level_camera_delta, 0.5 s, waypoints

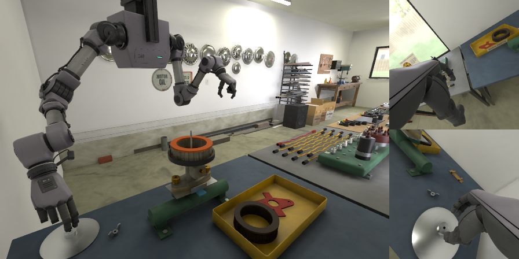R -366 394 425, 0 100 0, 76 0 -65, 48, tips 15 15 124, 23 78 125, 5 78 126, -11 40 66, -27 38 60. L 187 139 1077, 0 100 0, -76 0 66, 40, tips 15 -9 117, 24 -84 118, 5 -44 74, -11 -40 66, -27 -38 59. Base. Camera 466, 0 30 96, 100 1 0

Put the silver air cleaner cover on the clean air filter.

R499545503500500500501t500500500i500500500m500500500r500500500l500500500 L500500500500500500501t500499499i500499500m500500500r500500500l500500500 B500500500
